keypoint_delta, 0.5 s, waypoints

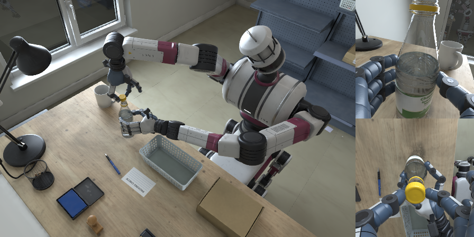R -196 735 788, 0 100 0, 66 0 75, 24, tips 0 -21 144, 23 78 145, 0 21 146, -23 78 145. L -188 865 784, -92 12 36, 37 0 93, 51, tips 0 37 144, 23 -31 146, 0 -32 146, -23 -32 146. Camera 979, 3 74 68, 100 -4 0

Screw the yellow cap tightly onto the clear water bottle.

R501503499511500511492500489t500523490i500500500m500466483r500500500 L500500500494499487506500514t500476494i500513497m500514497r500513497
